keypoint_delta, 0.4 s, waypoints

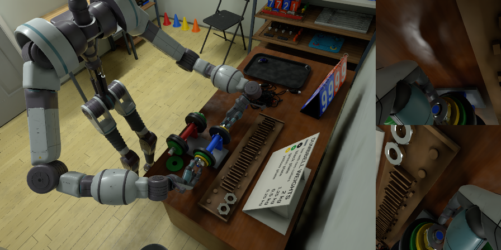R -42 1002 606, 56 1 83, 14 98 -11, 40, tips 21 16 153, 21 99 155, 9 54 93. L 110 1002 830, -56 1 -83, 45 -84 -31, 25, tips 21 -27 153, 22 -89 154, 9 -54 87. Base. Camera 1090, -7 75 65, 100 9 0

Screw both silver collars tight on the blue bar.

R499500500500495500501504499t500500500i500500500m500500500 L500501500475506517523491484t504462488i506537488m500500495 B500500500
